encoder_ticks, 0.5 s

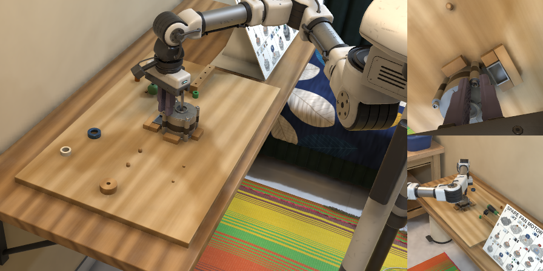R joints 42 98 -90 110 -82 88 162, 695 106 97, 0 0 -100, 100 -7 0, 14. Torso joints 622. Base. Camera -33 1008 898, 44 -66 -60, -79 -61 9
2529,3164,1025,3304,1110,3044,3892,14,622,0,0,2048

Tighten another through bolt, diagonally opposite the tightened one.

2530,3139,1045,3306,1091,3070,3154,14,620,0,0,2048
